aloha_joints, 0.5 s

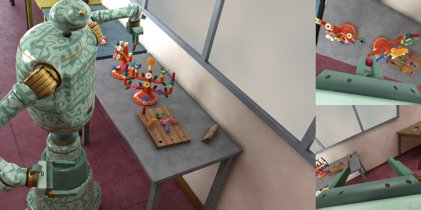R joints -43 32 59 115 -76 73 -82, 289 -475 1143, 84 50 -21, 48 -87 -12, 110. L joints 119 126 -94 122 128 -134 -84, 179 588 1160, 11 13 -98, 80 -59 1, 16. Torso joints 447. Base. Camera 643 -1185 2112, -11 79 -61, 96 25 15
[2.075, 2.208, -1.635, 2.133, 2.238, -2.339, -1.461, 0.15, -0.746, 0.563, 1.038, 2.003, -1.320, 1.268, -1.436, 1.00, 0.447, 0.000, 0.000, 0.000]

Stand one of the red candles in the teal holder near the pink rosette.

[2.206, 2.304, -1.585, 1.841, 2.062, -2.423, -1.659, 0.11, -0.746, 0.563, 1.039, 2.004, -1.321, 1.267, -1.434, 1.00, 0.447, 0.000, 0.000, 0.000]
